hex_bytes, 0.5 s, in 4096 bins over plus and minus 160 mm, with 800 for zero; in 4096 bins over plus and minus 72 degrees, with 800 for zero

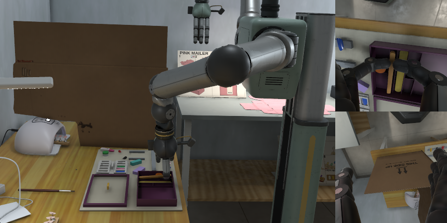R 143 132 1673, 0 100 0, -2 0 -100, 126, tips 0 -75 145, 23 74 147, 0 74 147, -23 74 147. L 13 536 1159, 6 99 15, 5 15 -99, 2, tips 0 12 129, 23 -96 135, 0 -8 131, -23 -93 137. Base. Camera 565, 1 27 96, 100 -3 0

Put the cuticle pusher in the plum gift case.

8008008008008008000008008008008008008008008008008008008007FC80C84E800800800FFF800800800800800800800800800800800800800800800
